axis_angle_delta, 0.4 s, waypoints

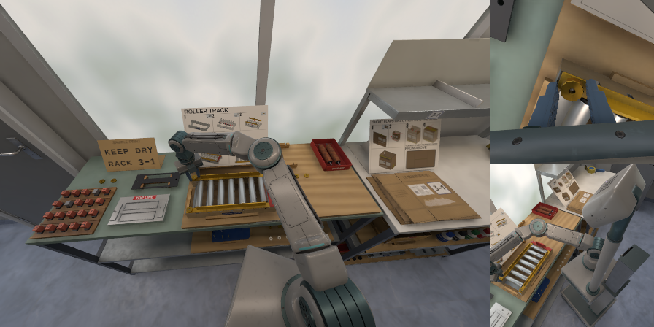R 388 566 91, 0 -1 -100, 78 -63 0, 31. Base. Head 18 48. Camera -1 175 735, 64 21 -74, 31 -95 0

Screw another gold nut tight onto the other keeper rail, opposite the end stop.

position: 0.0 0.1 -0.1; rotation: 0.13 0.02 0.99 3.0; gripper: 1.9
base: 0.0 0.0 0.0
